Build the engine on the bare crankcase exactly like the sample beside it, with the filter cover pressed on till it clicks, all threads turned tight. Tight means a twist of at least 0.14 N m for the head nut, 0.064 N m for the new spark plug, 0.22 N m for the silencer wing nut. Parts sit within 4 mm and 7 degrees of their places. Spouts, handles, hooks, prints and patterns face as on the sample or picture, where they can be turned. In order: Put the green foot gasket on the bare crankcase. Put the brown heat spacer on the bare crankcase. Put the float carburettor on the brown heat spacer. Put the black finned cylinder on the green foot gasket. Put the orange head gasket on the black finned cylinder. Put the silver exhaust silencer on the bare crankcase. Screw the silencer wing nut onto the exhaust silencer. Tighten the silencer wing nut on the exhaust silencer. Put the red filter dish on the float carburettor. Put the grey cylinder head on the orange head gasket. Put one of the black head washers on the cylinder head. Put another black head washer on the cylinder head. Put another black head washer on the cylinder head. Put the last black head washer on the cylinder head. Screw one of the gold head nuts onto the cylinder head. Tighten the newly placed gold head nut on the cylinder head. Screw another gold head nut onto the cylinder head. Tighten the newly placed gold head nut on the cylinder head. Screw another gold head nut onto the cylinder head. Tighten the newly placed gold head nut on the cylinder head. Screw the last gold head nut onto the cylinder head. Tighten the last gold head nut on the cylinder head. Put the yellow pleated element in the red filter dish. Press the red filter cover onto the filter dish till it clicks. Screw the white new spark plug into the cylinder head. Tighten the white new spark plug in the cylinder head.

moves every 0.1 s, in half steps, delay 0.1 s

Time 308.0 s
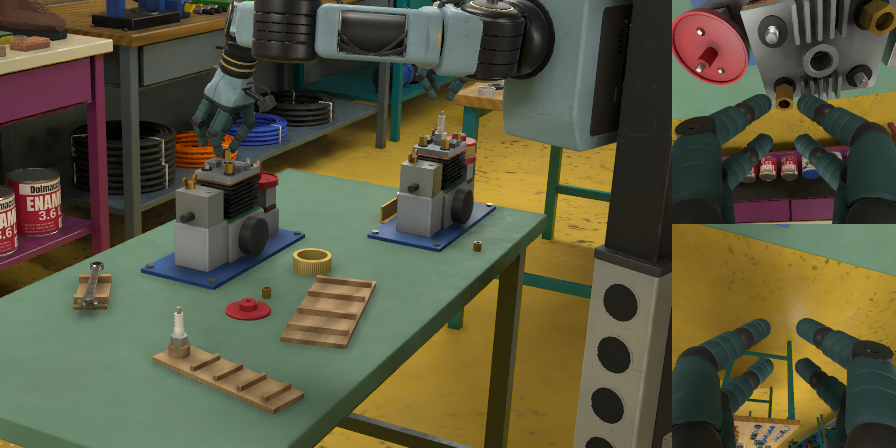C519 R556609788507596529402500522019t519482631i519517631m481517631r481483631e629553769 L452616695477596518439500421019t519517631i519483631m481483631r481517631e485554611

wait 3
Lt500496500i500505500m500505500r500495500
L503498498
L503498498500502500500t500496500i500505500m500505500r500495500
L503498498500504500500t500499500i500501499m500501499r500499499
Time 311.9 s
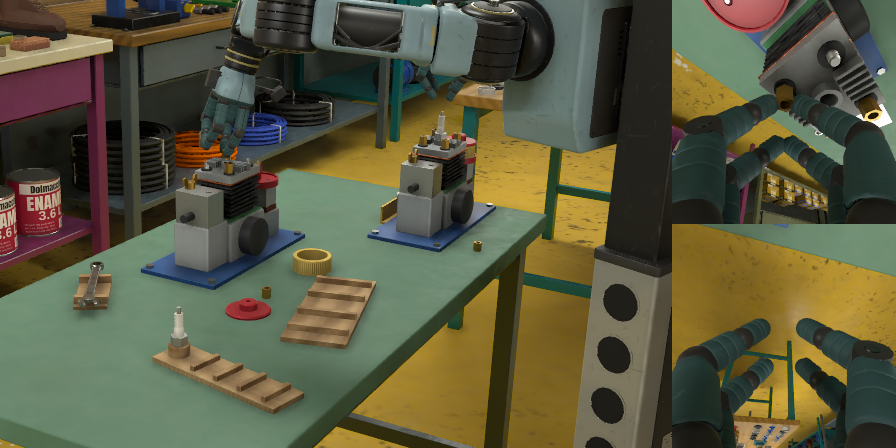C519 R556609788507596529402500522019t519482631i519517631m481517631r481483631e629553769 L452617691472596490535500406008t519513630i519488631m481494628r481506628e485553623

L504494499500494500500t500496499i500506498m500503499r500497499
L505492496500480500500t500501500i500501500m500499500r500499500
L507488492500440500500t500502500i500498500m500498500r500502500
L509488488500398500500t500504500i500497500m500497500r500504500
L512490486500368500500
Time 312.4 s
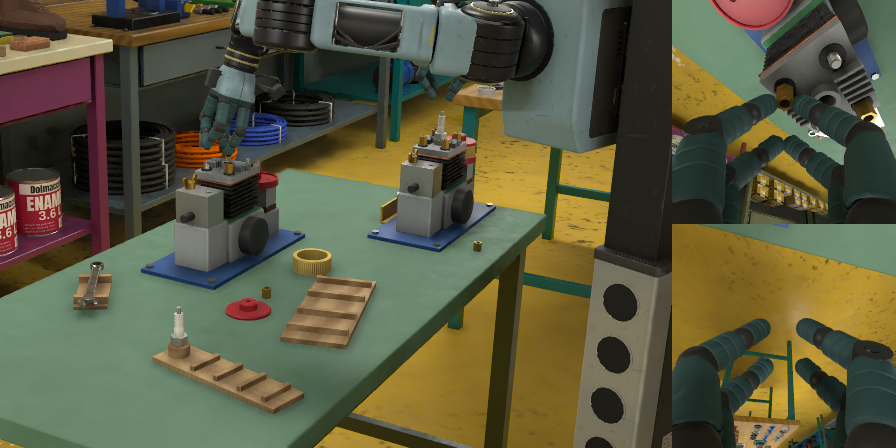C519 R556609788507596529402500522019t519482631i519517631m481517631r481483631e629553769 L452616691474596487546500411011t519514631i519487631m481492629r481507629e485552624

L516496488500354500500t500501500i500497500m500495501r500505501
L518498491500350500500t500501500m500494502r500506502
L521498495498350501500i500498500m500493502r500506502
L522500499498350501500
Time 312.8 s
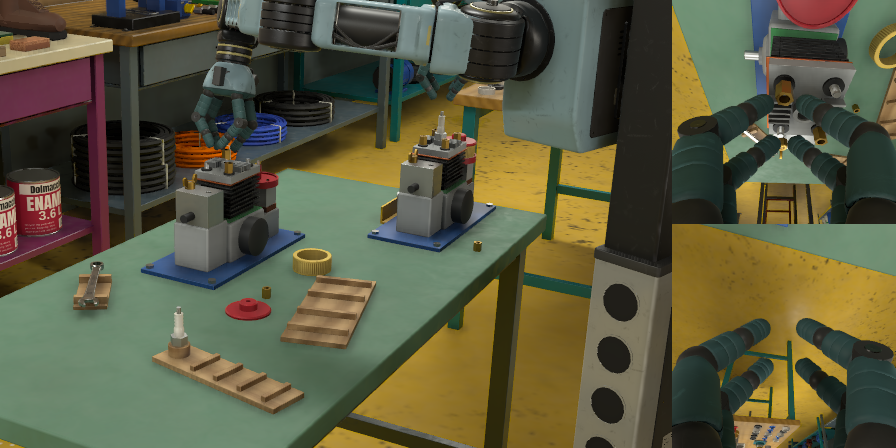C519 R556609788507596529402500522019t519482631i519517631m481517631r481483631e629553769 L454615689492596473596500471016t519517631i519484631m481489629r481512629e486554632

L521498502498350501500m500496501r500503501
L519500506500350500500
L517500510500350500500
L514500512500348500500r500501500e494506475
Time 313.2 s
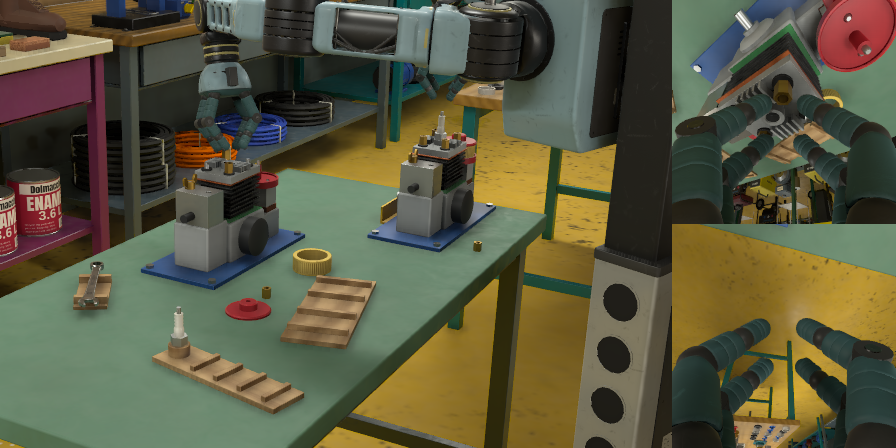C519 R556609788507596529402500522019t519482631i519517631m481517631r481483631e629553769 L458615689518596478578500563018t519517631i519483631m481483631r481516631e487557635

L511498514500348500500
L506498515500348500500
L502498516500350500500
L497498517500350500500
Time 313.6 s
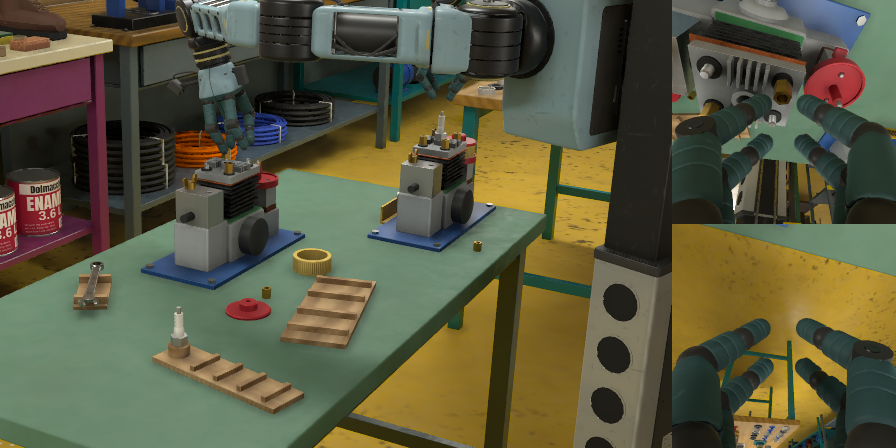C519 R556609788507596529402500522019t519482631i519517631m481517631r481483631e629552769 L460615693529596500501500600018t519517631i519483631m481483631r481517631e485558626

L495498516502350499500
L492498513502348499500
Re497502500 L488498511502348499500e502488442
L485496506502348499500
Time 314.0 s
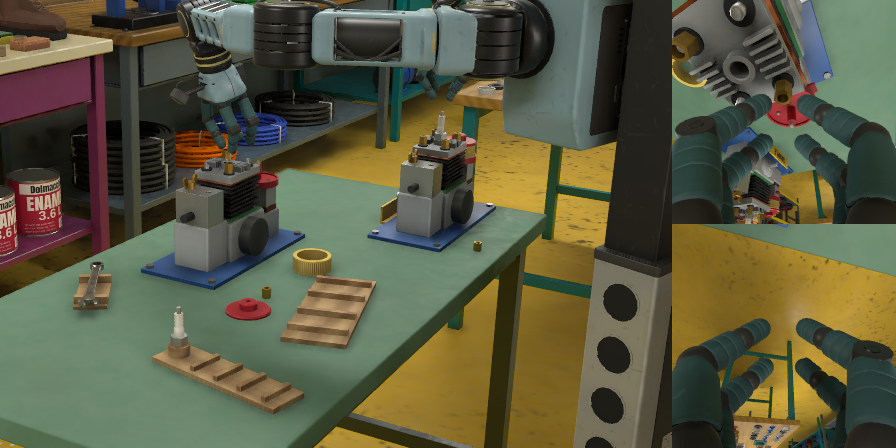C519 R556609788507596529402500522019t519482631i519517631m481517631r481483631e629552769 L458615696518596522424500565018t519517631i519483631m481483631r481517631e485557615

L485498503502348499500
L484498499502348499500
L485500496502348499500
L487504492500350500500
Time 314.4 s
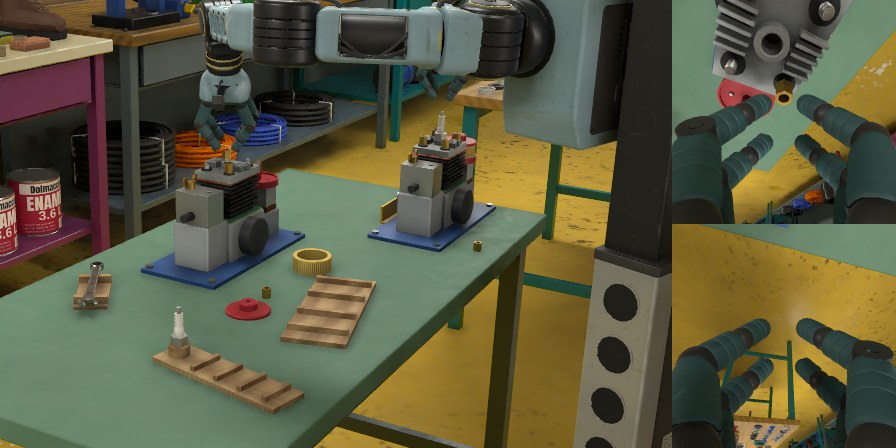C519 R556609788507596529403500522019t519482631i519517631m481517631r481483631e629553769 L455615697495596528401500483018t519517631i519483631m481483631r481517631e485555609

L489510488500358500500
L493508490501398502500
L498504494501442502500
hold
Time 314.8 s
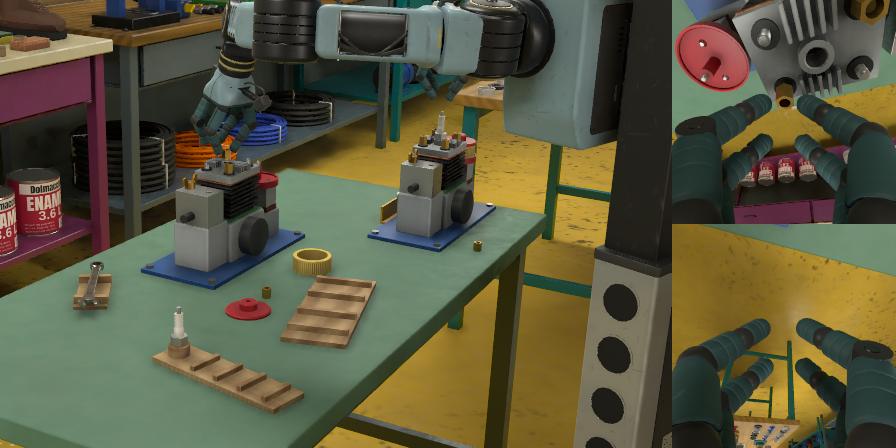C519 R556609788507596529402500522019t519482631i519517631m481517631r481483631e629553769 L452616695478596519435500424018t519517631i519483631m481483631r481517631e485554611

hold
hold
hold
L502498499500502500500t500496500i500505500m500505500r500496500
L502498499500504500500
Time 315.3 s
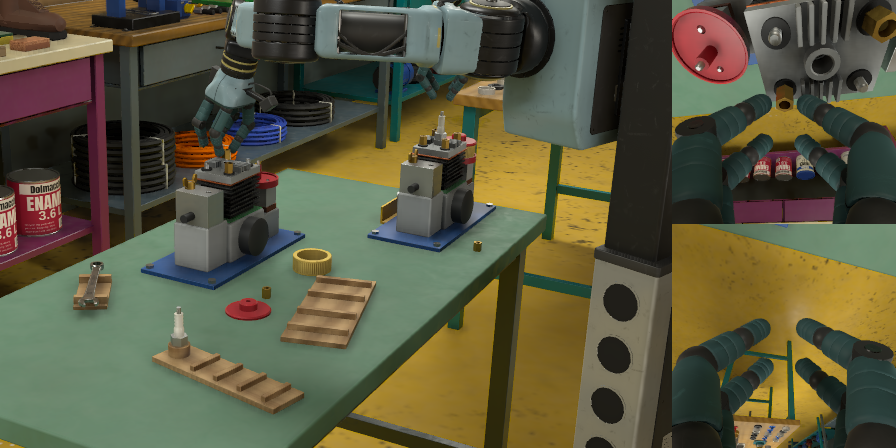C519 R556609788507596529402500522019t519482631i519517631m481517631r481483631e629553769 L452617695476596517442500418018t519517631i519483631m481483631r481517631e485554612

Lt500496500i500505500m500505500r500496500
L502498499500504500500t499500500i500501500m500501500r500499500
L503498500500504500500t500497499i500506498m500505498r500495498
L503498500500514500500t500494497i500511495m500509496r500491496e502494499
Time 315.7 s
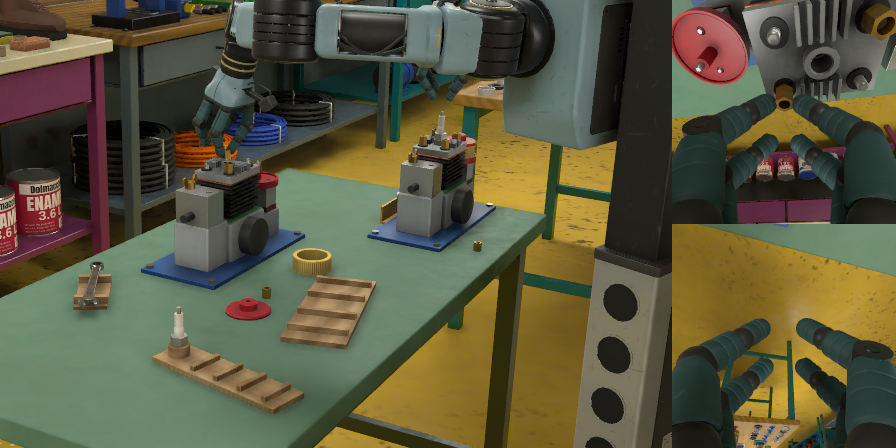C519 R556609788507596529402500522019t519482631i519517631m481517631r481483631e629553769 L452617695476596517441500419011t519514631i519487631m481488631r481513631e485554612

L506500505500552500500t500492497i500513494m500512495r500489495
L510498507500598500500m500509496
L514498509500632500500i500512495r500494498
L518498507502646499500t500492497
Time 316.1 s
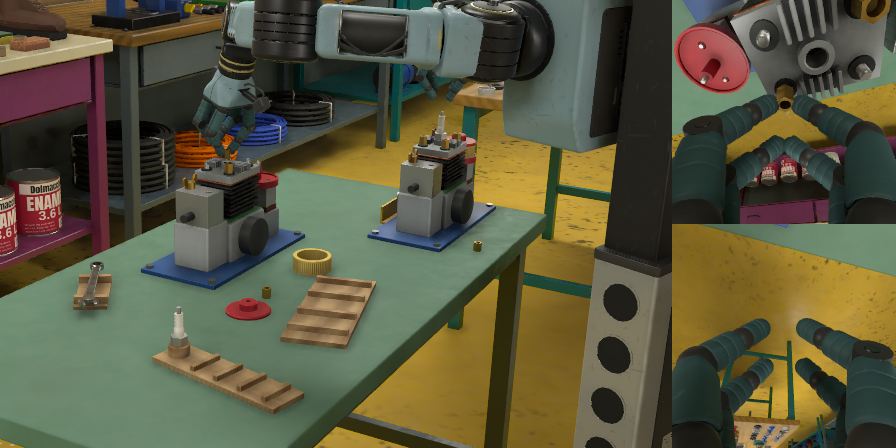C519 R556609788507596529402500522019t519482631i519517631m481517631r481483631e629553769 L453617696484596523417500444008t518513630i519489630m481494628r481507628e485555610

L520498503503650500500
L522498499503652500500e497508530
L521498495501652502500
L518498491501654502500
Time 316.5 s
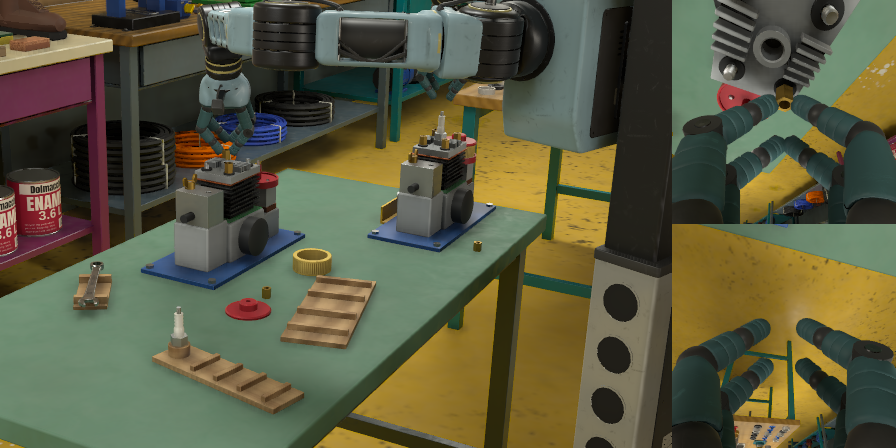C519 R556608788507595529402500522019t519482631i519517631m481517631r481483631e629553769 L457617697508596528404500527008t519513630i519488631m481494628r481507628e485557613

L516498488500654500500
L514498485500652500500
L511498482500652500500
L509498481500652500500
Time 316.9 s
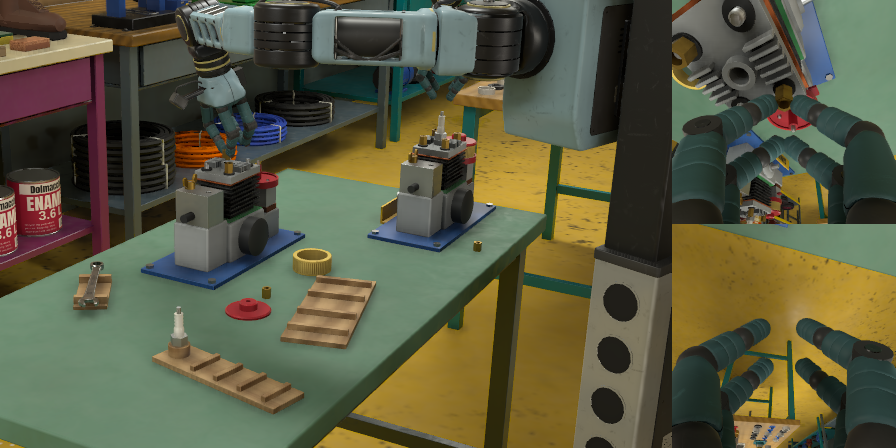C519 R556609788507595529402500522019t519482631i519517631m481517631r481483631e629553769 L459617695525596514450500586008t519512630i519488631m481494628r481507628e485558621

L503498480500654500500
L500498480500654500500
L494498482500652500500
L491498484500652500500
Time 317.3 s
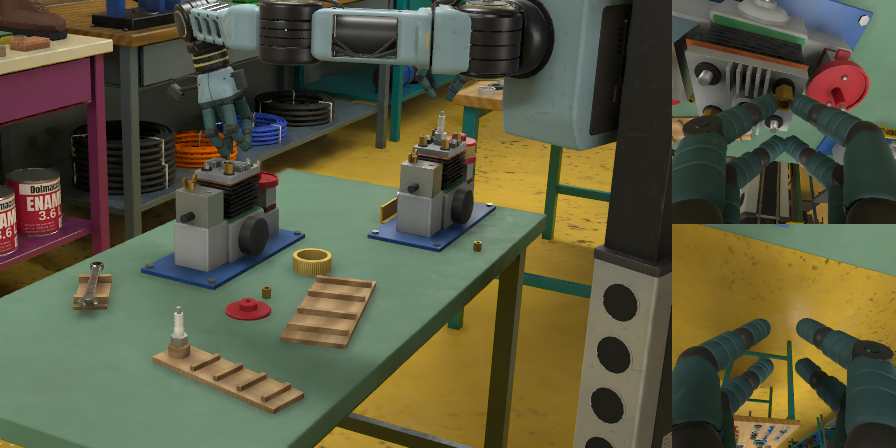C519 R556609788507595529402500522019t519482631i519517631m481517631r481483631e629553769 L460617691528596490535500594008t519512630i519488631m481494628r481507628e486558632

L488498487500652503500e507486522
L487498490500654503500e500482507
L484498495500654503500
L483498497498654501500
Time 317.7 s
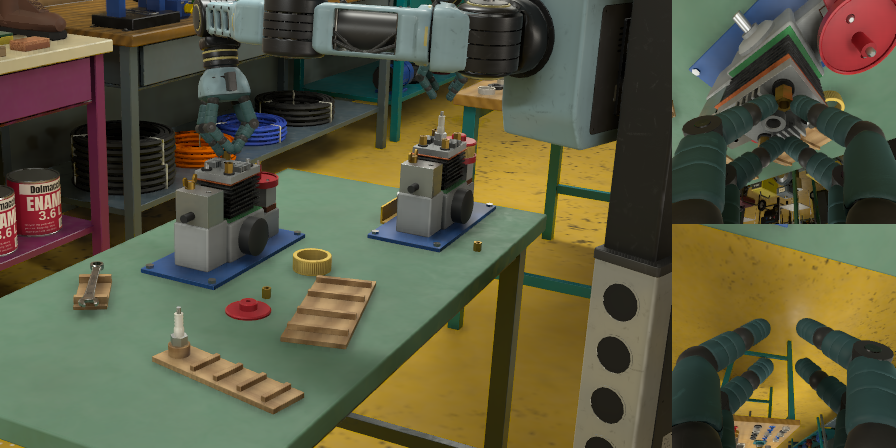C519 R556609788507596529402500522019t519482631i519517631m481517631r481483631e629553769 L457617688507596472597500523008t519512630i519488631m481494628r481507628e487556634

L484498502498652501500
L485498506500652500500
L488498511500652500500
L492498513500644500500
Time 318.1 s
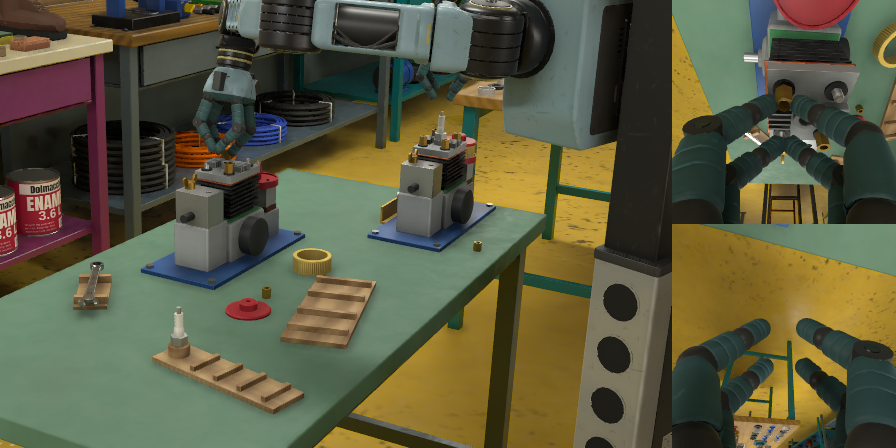C519 R556609788507596529403500522019t519482631i519517631m481517631r481483631e629553769 L453617689482596477579500439008t519512630i519488631m481494628r481507628e485554628

L496498511500602500500
L499498506500556500500
hold
hold
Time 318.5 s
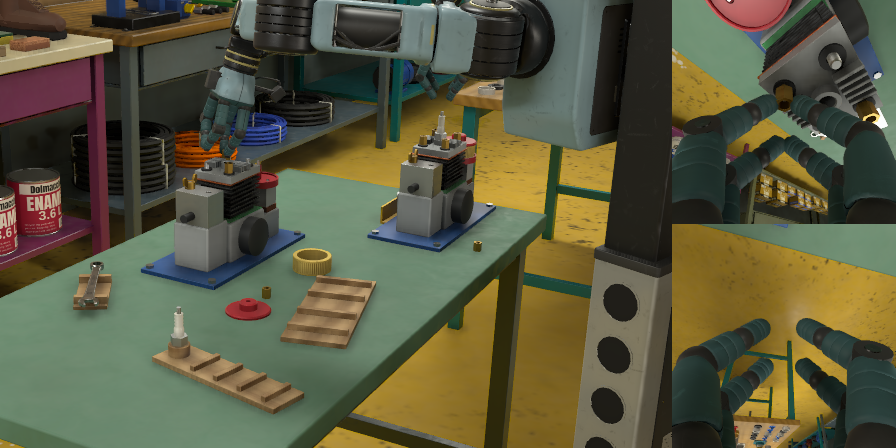C519 R556609788507596529402500522019t519482631i519517631m481517631r481483631e629553769 L452617691473596489536500407008t519512630i519488631m481494628r481507628e485554623

hold
hold
L503494498500494500500t500497499i500506498m500503499r500497499
L503492498500480500500t500501500i500501500m500499500r500499500
L505488494500442500500t500502500i500498500m500498500r500502500
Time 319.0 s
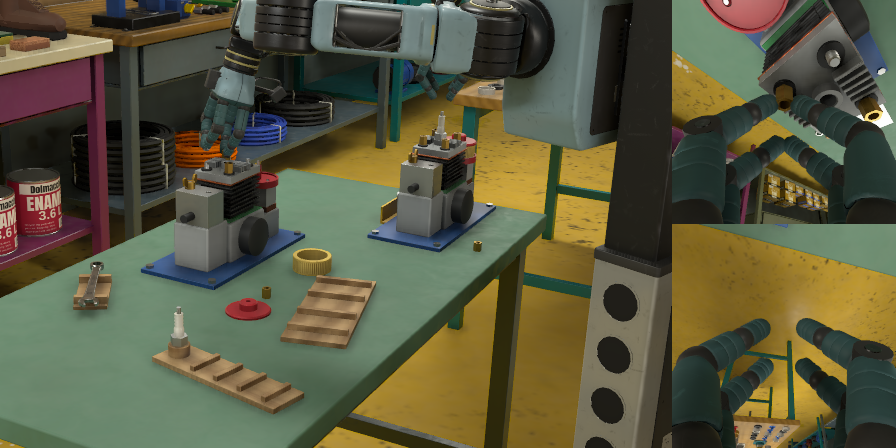C519 R556609788507596529402500522019t519482631i519517631m481517631r481483631e629553769 L452617691473596490535500406008t519512630i519488631m481494628r481507628e485554622

L509488488500402500500t500503500i500497500m500497500r500503500
L512492486500372500500r500503500e506502555
L516496488500360500500t500501500i500497500m500495501r500505501e507504557
L518498491498356501500t500501501m500494502r500506502e509508553
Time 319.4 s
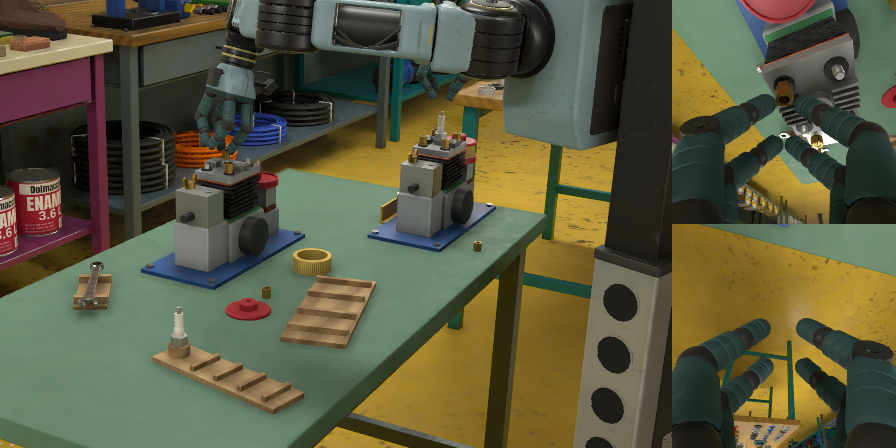C519 R556609788507596529403500522019t519482631i519517631m481517631r481483631e629553769 L453615689480596479573500431014t519516630i519485631m481491629r481509629e485554628

L521498495498356501500i500498500m500493502r500506502e509508546
L520498497498356501500t500501501r500505502e507512537
L520498500500356500500t500501500m500496501
L518498504500356500500
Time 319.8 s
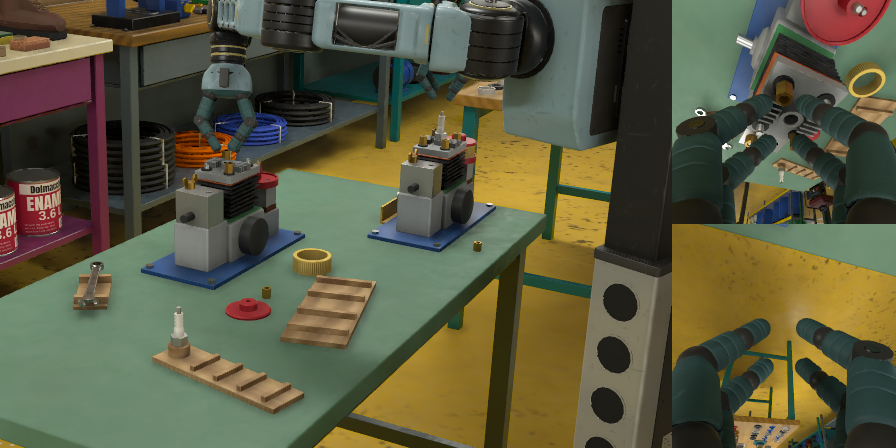C519 R556609788507596529402500522019t519482631i519517631m481517631r481483631e629553769 L456615688503596471600500508017t519517631i519483631m481485630r481515630e487555635

L518498507500356500500
L513500510500356500500r500501500
L512498513500354500500
L509498516500354500500
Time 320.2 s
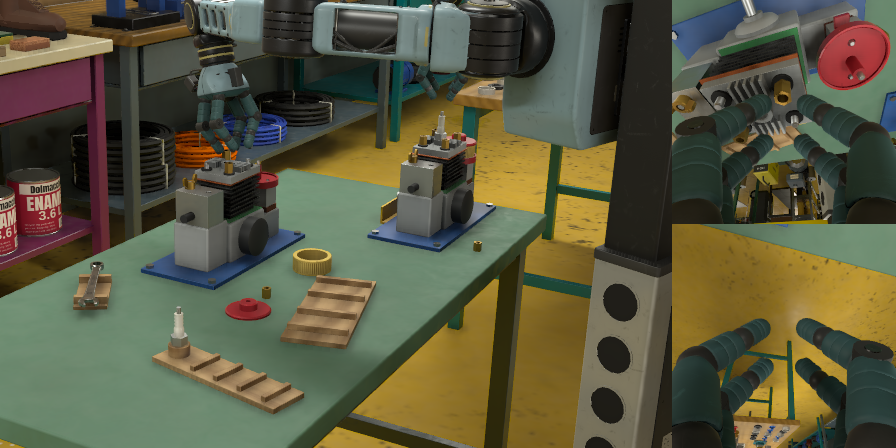C519 R556609788507596529402500522019t519482631i519517631m481517631r481483631e629553769 L459615690523596483561500579018t519517631i519483631m481483631r481517631e487557634

L505498516500354500500
L499498516500356500500
L496498515500356500500e495496439
L492498513502356499500e496492438
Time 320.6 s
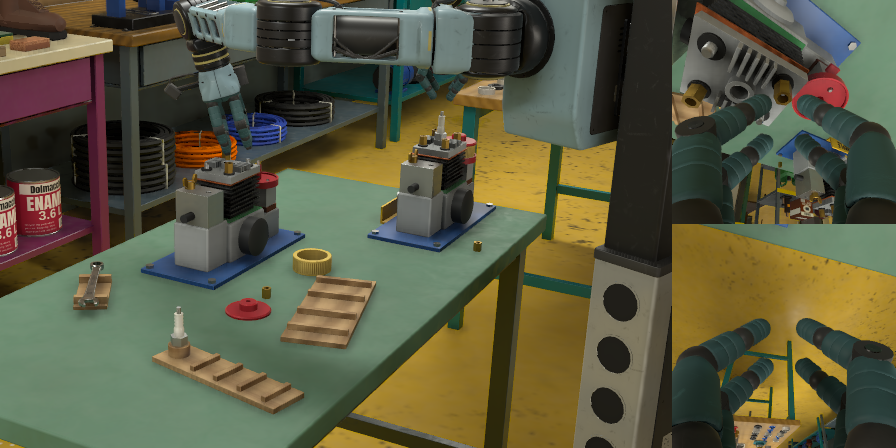C519 R556609788507596529402500522019t519482631i519517631m481517631r481483631e629553769 L460615693528596506481500598018t519517631i519483631m481483631r481517631e485558625

L491498512502354499500
L488504507502354499500
L488510504502362499500
L491510502502402499500
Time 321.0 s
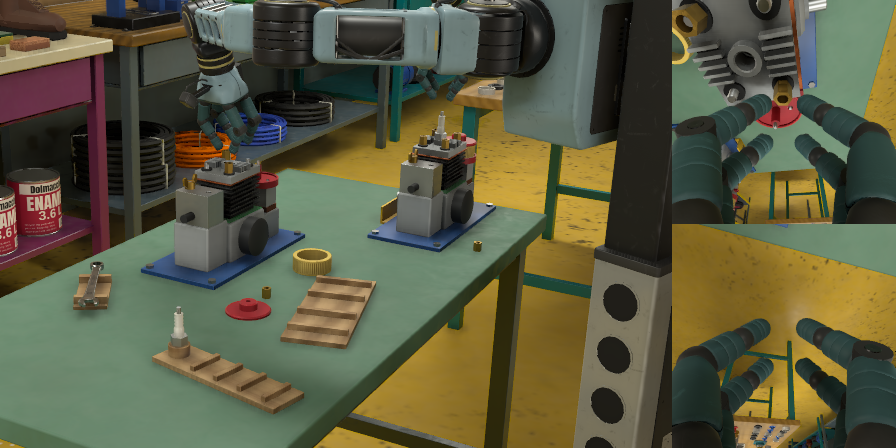C519 R556609788507596529403500522019t519482631i519517631m481517631r481483631e629552769 L457615696514596525414499551018t519517631i519483631m481483631r481517631e485557614

L498504501502446499500
hold
hold
hold
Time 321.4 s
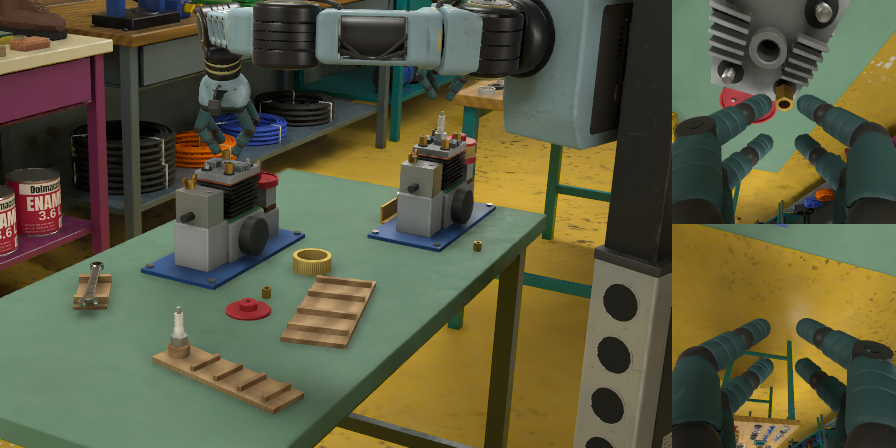C519 R556609788507596529403500522019t519482631i519517631m481517631r481483631e629552769 L456617697503596529401500510018t519517631i519483631m481483631r481517631e485556610

hold
Lt500495500i500505500m500504500r500495500
L502498499500502500500
Lt500495500i500505500m500504500r500495500
L502498499500504500500t500499499i500502499m500501499r500498499
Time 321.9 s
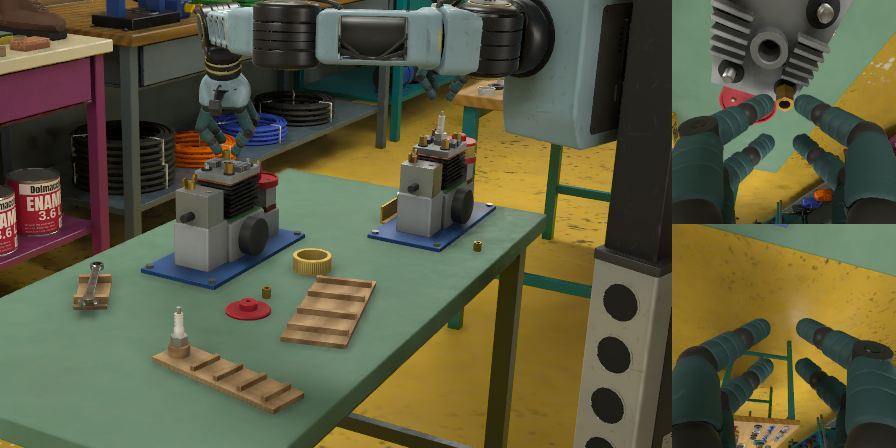C519 R556609788507596529402500522019t519482631i519517631m481517631r481483631e629552769 L456617697503596529401500510012t519514631i519486631m481485631r481514631e485556610

L502500499500504500500t500496498i500506497m500505498r500495498
L504500499500512500500t500494497i500511495m500510496r500490496
L509498498500550500500t500493497i500513495m500511496r500489495
L515498497500592500500t500493497
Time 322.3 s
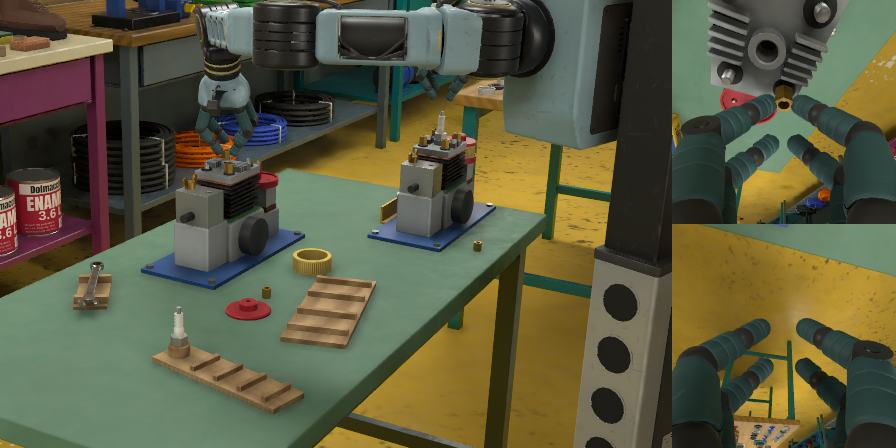C519 R556609788507596529402500522019t519482631i519517631m481517631r481483631e629552769 L456617697504596529401500513009t519513630i519487631m481490629r481509630e485557611

L517498493500626500500t500492497
L517498490500640500500i500512495r500495498
L515498487502644499500
L513498483502644499500
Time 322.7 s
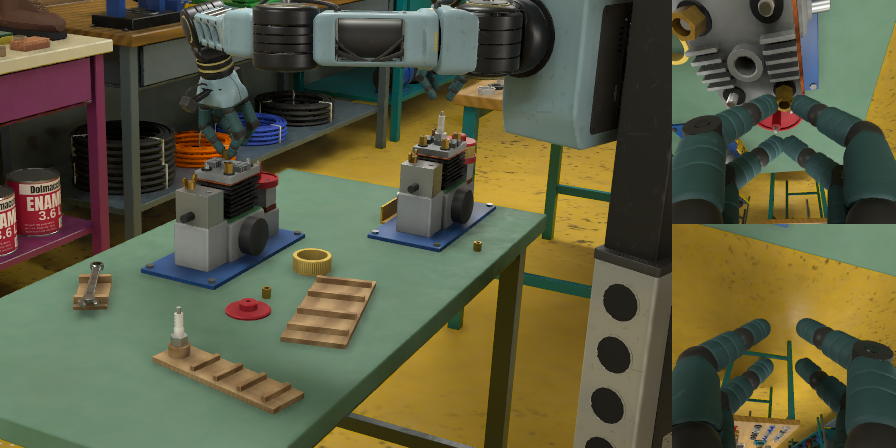C519 R556609788507596529402500522019t519482631i519517631m481517631r481483631e629552769 L458617696520596521427500568008t519512630i519488631m481493628r481506628e485558617

L509498481500644500500e504496576
L506498481501644502500
L501498482501644502500
L497498482500646500500
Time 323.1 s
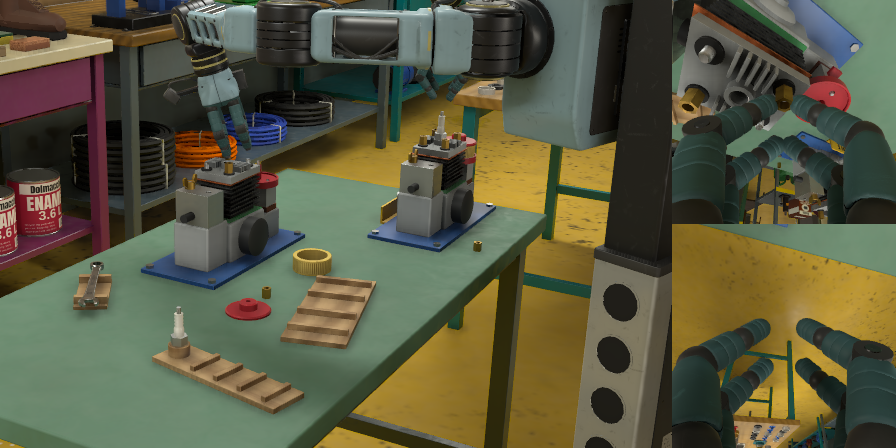C519 R556609788507596529402500522019t519482631i519517631m481517631r481483631e629553769 L460617692529596500501500600008t519512630i519488631m481493628r481506628e485558628

L494498482500646500500
L491498484500646500500
L489498488500644500500
L486498491500644500500
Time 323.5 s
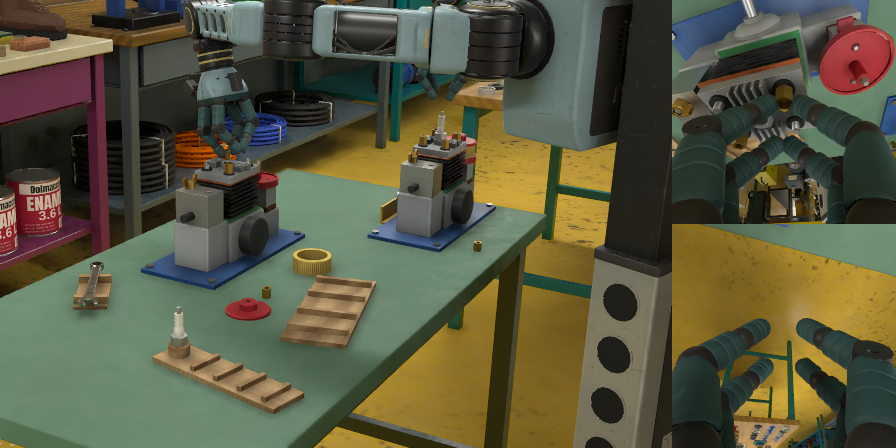C519 R556609788507596529402500522019t519482631i519517631m481517631r481483631e629553769 L458617689517596476582500558008t519512630i519488631m481493628r481506628e487557635

L485498493500644500500
L483498497500644500500
L484498502500644500500e494484472
L486498505500644500500e494482465
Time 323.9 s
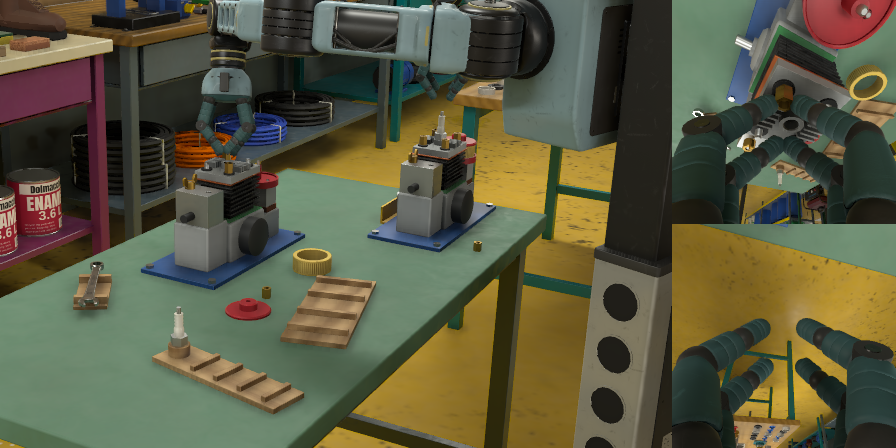C519 R556609788507596529402500522019t519482631i519517631m481517631r481483631e629553769 L455617688497596471599500488008t519512630i519488631m481493628r481506628e486556633

L489498508500644500500
L491498512500636500500
L497498510500598500500
hold
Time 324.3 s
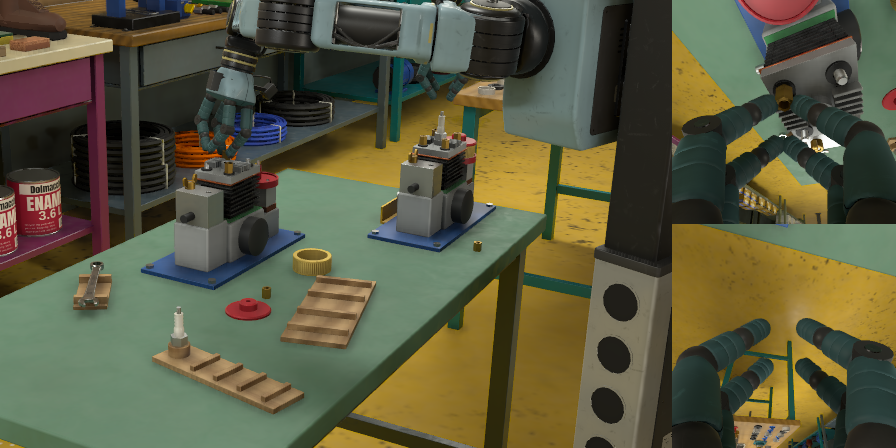C519 R556609788507596529402500522019t519482631i519517631m481517631r481483631e629553769 L452617690476596483559500419008t519512630i519488631m481493628r481506628e485553626

hold
L503498500500504500500
hold
hold
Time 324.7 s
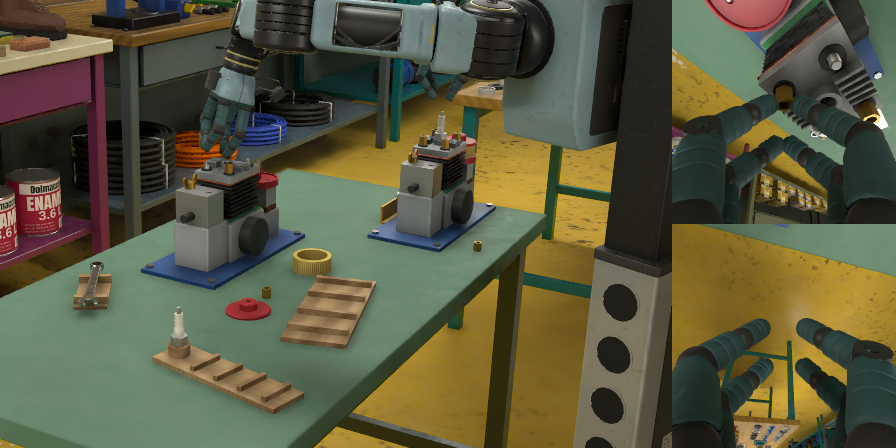C519 R556609788507596529402500522019t519482631i519517631m481517631r481483631e629553769 L452617691473596489538500408008t519512630i519488631m481493628r481506628e485553623

L503494498500494500500t500496499i500506498m500503499r500497499
L503492498500482500500t500501500i500501500m500499500r500499500
L505488494500444500500t500502500i500498500m500498500r500502500
L509488488500402500500t500503500i500497500m500497500r500503500
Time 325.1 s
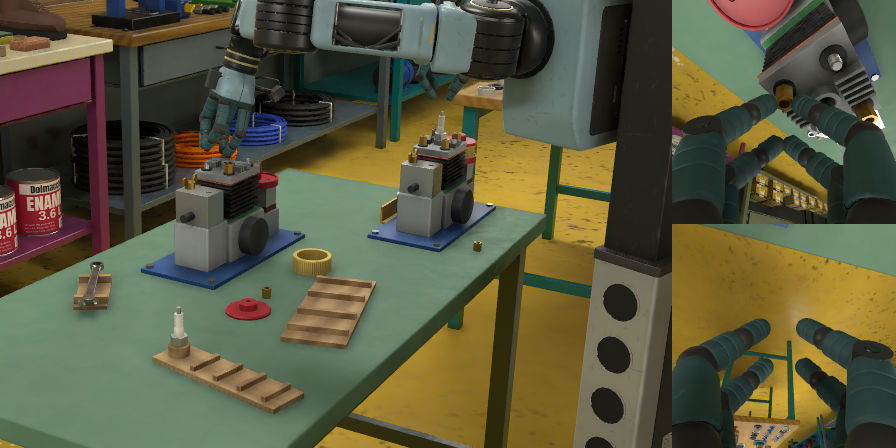C519 R556609788507596529402500522019t519482631i519517631m481517631r481483631e629553769 L452616690474596486548500412011t519514631i519487631m481492629r481507629e485553624

L512490486500372500500r500503500
L516496488500360500500i500497500m500496501r500505501
L518498491500356500500t500501500m500495502r500506502
L521498495500356500500t500501500m500494502r500507502
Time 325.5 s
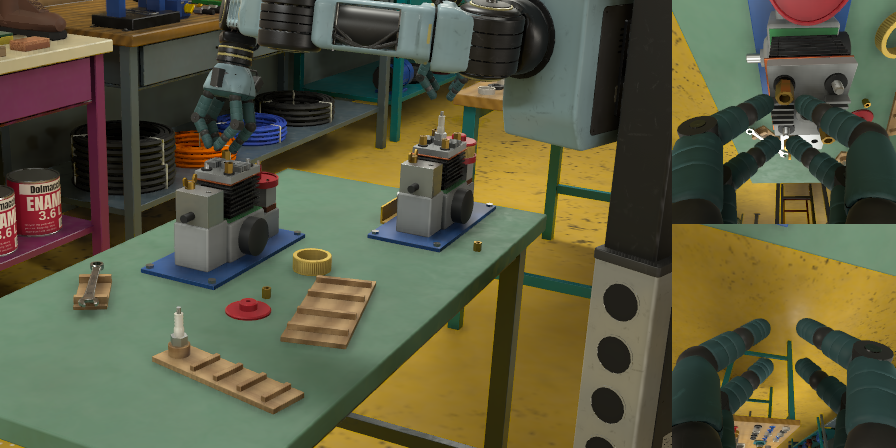C519 R556609788507596529402500522019t519482631i519517631m481517631r481483631e629553769 L454615689489596473592500461015t519516631i519484631m481489629r481510629e486554630

L520498497498354501500i500499500
L521498502498354501500m500496501r500504501
L519500506498356501500
L517500510500356500500t500501500e498508497
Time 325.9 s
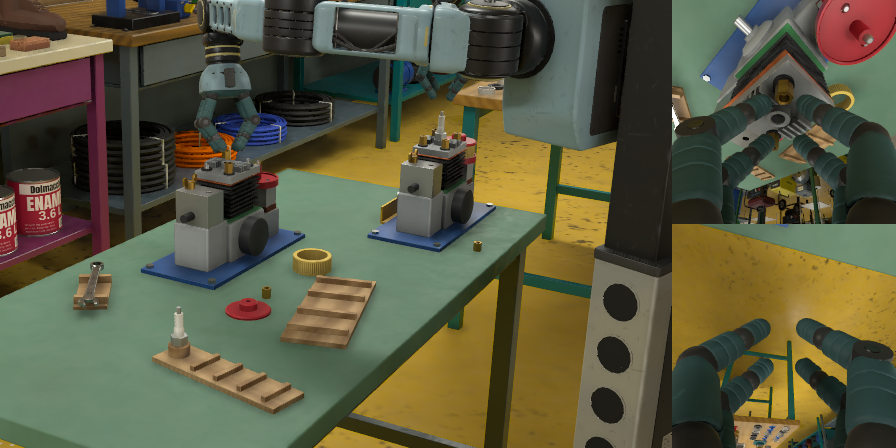C519 R556609788507596529402500522019t519482631i519517631m481517631r481483631e629553769 L457615689513596474590500543017t519517631i519483631m481484631r481516631e487556635

L513498510500356500500e495504479
L510498513500354500500e492502466
L508498514500354500500
L503498515500354500500
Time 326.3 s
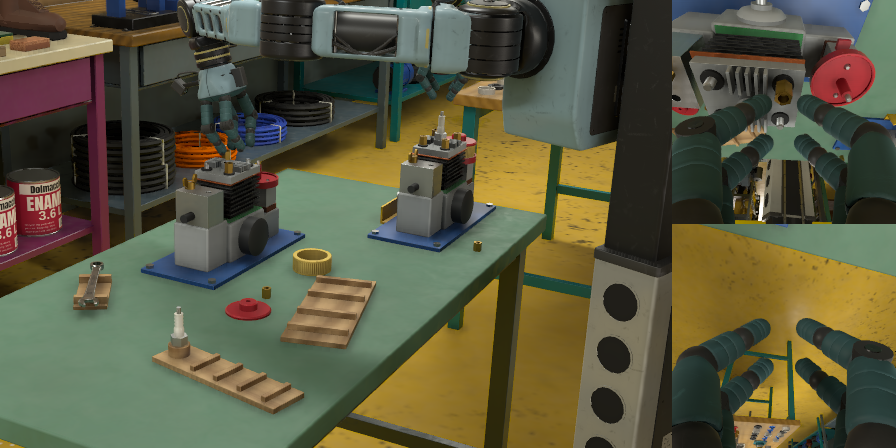C519 R556609788507596529402500522019t519482631i519517631m481517631r481483631e629553769 L460615691528596492529500596018t519517631i519483631m481483631r481517631e486557632

L499498516500354500500
L496498515502356499500
L493498515502356499500
L491500512502354499500
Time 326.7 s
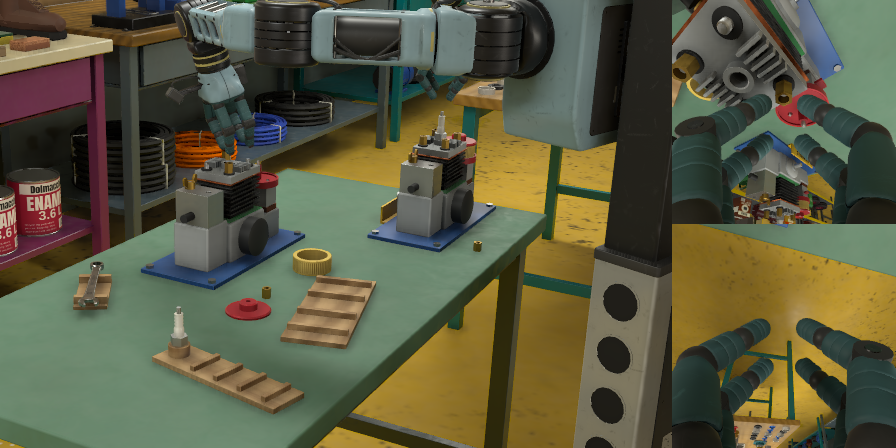C519 R556609788507596529402500522019t519482631i519517631m481517631r481483631e629553769 L459615695524596515448500585018t519518631i519483631m481483631r481517631e485558622

L488504507502354499500
Re497502500 L488510504502362499500e503490460
L491508502502402499500
L496504501502446499500
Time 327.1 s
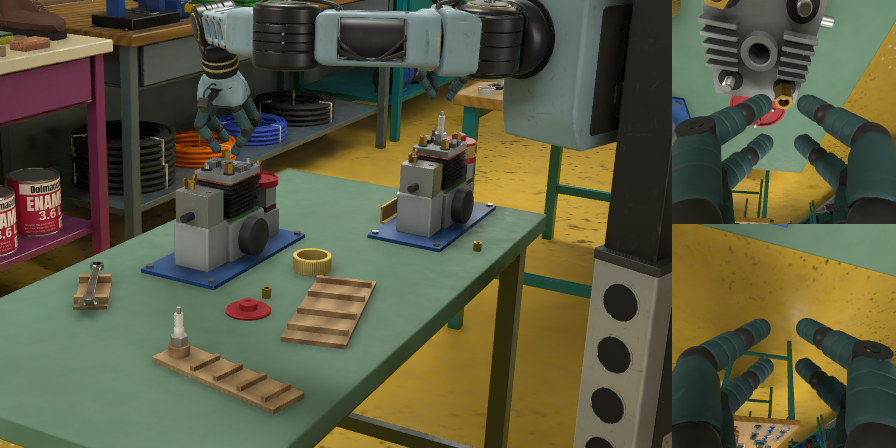C519 R556609788507596529402500522019t519482631i519517631m481517631r481483631e629553769 L456617696506596528402500520018t519518631i519483631m481483631r481517631e485557612

hold
hold
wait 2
L503498498500502500500t500496500i500505500m500504500r500495500
L503498498500504500500
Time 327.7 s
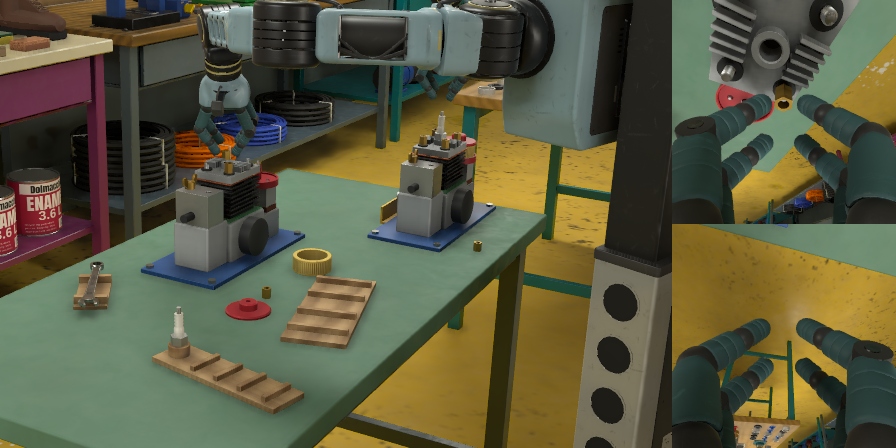C519 R556609788507596529402500522019t519482631i519517631m481517631r481483631e629553769 L456617697502596529400500505018t519518631i519483631m481483631r481517631e485556610

L503498498500506500500m500504500
L503500498500506500500t500498500i500501500m500501500r500499500
Lt500498499i500505498m500504498r500496498
L504500499500512500500t500495498i500510496m500508497r500491496
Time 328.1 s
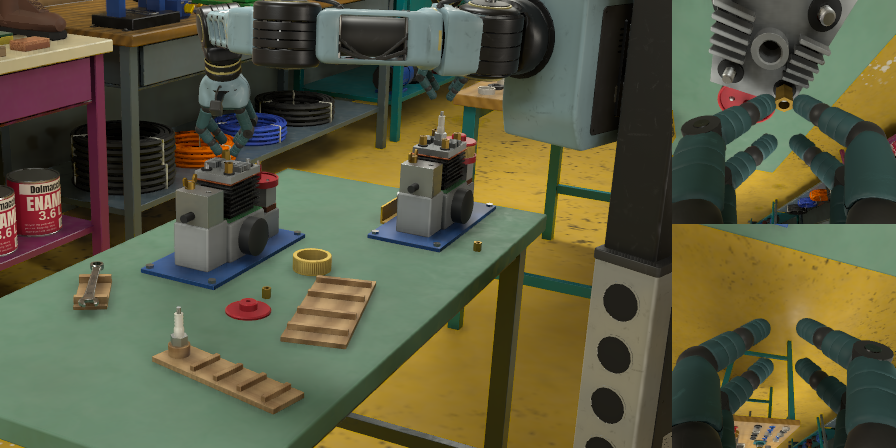C519 R556609788507596529402500522019t519482631i519517631m481517631r481483631e629553769 L456617696503596529400500508011t519514631i519486631m481487631r481512631e485556610

L509498498498550501500t500493497i500513494m500511495r500488495
L513498498498594501500i500512495r500491496
L516498495500626500500t500493497i500512495m500507497r500494497
L516498491502640499500m500506498
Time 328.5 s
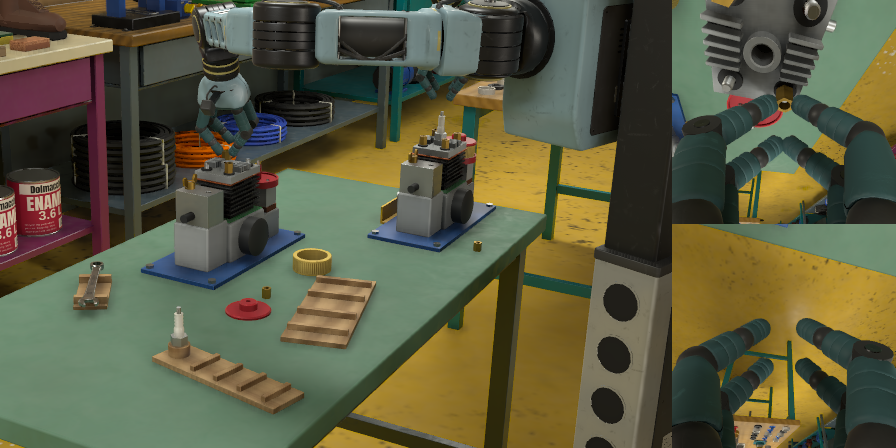C519 R556609788507596529402500522019t519482631i519517631m481517631r481483631e629553769 L457617696512596526408500540008t519513630i519488630m481493628r481506628e485557614

L515498487502644499500t500493498
L514498485502646499500
L510498483501646502500
L507498482501646502500
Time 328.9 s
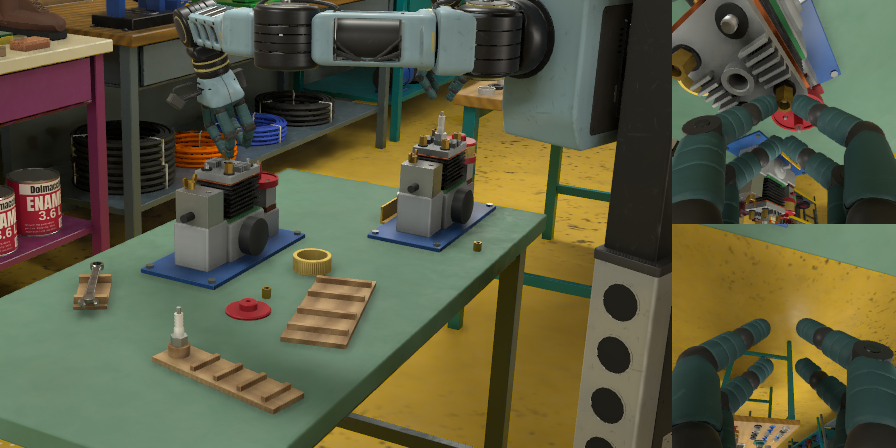C519 R556609788507595529402500522019t519482631i519517631m481517631r481483631e629553769 L459617694527596512458500591008t519513630i519488630m481493628r481506628e485559622

L503498480500646500500
L499498481500646500500e510490560
L494498482500648500500
L491498484500648500500
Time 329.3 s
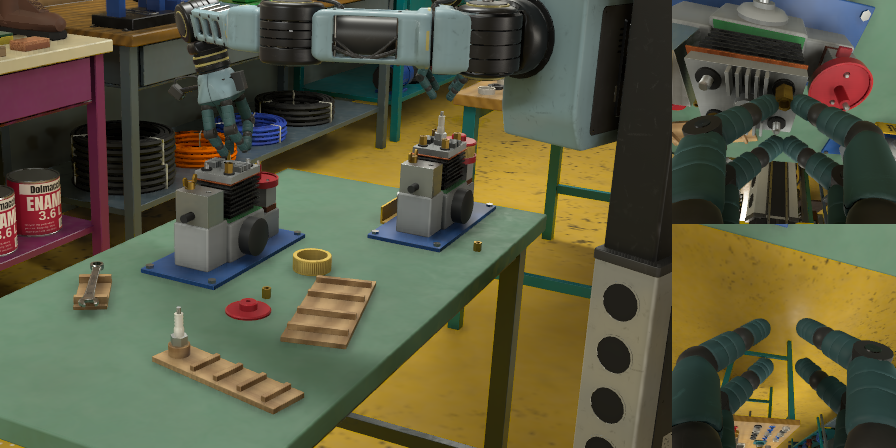C519 R556609788507596529402500522019t519482631i519517631m481517631r481483631e629553769 L459617691527596489539500592008t519512630i519488630m481493628r481506628e486558632

L489498488498646501500
L487498490498646501500
L485498493500646500500
L485498496500646500500
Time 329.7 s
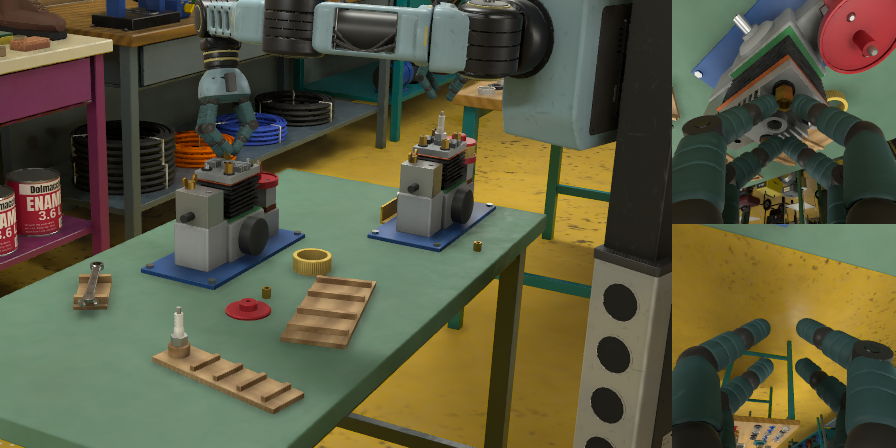C519 R556609788507596529402500522019t519482631i519517631m481517631r481483631e629553769 L457617688509596472595500531008t519512630i519488631m481493628r481506628e487556635

L484498502500646500500
L486498505500646500500
L489498508500646500500
L491498512500638500500e496486454
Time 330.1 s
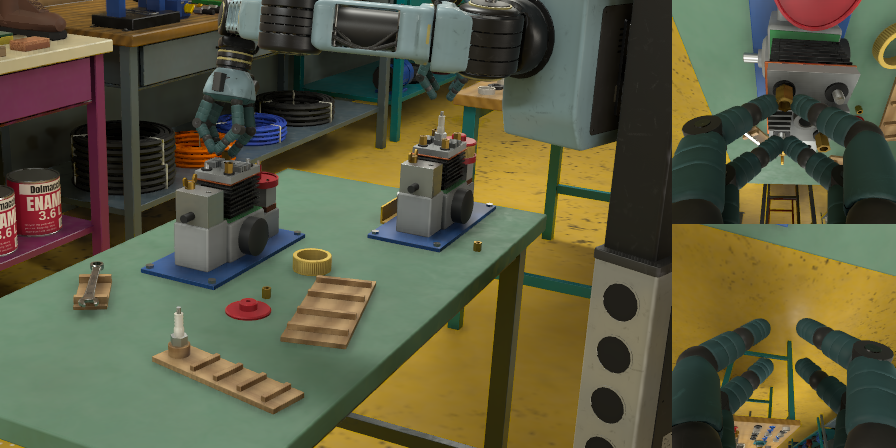C519 R556609788507596529403500522019t519482631i519517631m481517631r481483631e629553769 L453617689483596476580500441008t519512630i519488631m481493628r481506628e486554628

L496498508500598500500e498488467
Re496496498 L500498503500552500500e498492484
hold
hold
